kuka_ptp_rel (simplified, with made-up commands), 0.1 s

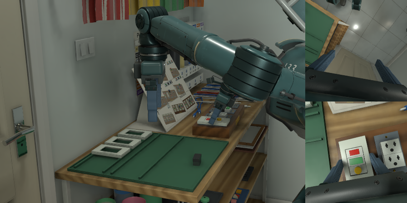R joints 111 124 -117 130 -116 68 26, 286 -491 883, 39 -11 -91, -26 -97 0, 71. L joints 116 42 -92 92 -70 104 -128, 462 207 1122, 0 0 -100, 0 100 0, 110. Torso joints 369. Base. Camera 373 1166 1396, 9 -96 -26, -100 -9 -3

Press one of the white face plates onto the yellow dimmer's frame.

R: PTP_REL {A1 0.76, A2 0.14, A3 -0.99, A4 -0.22, A5 -0.50, A6 -0.03, A7 -0.14}
R: GRIP(61.5)
L: PTP_REL {A1 -0.13, A2 -0.01, A3 -0.07, A4 0.07, A5 -0.09, A6 -0.14, A7 0.03}
SET_torso({t1 1.3})
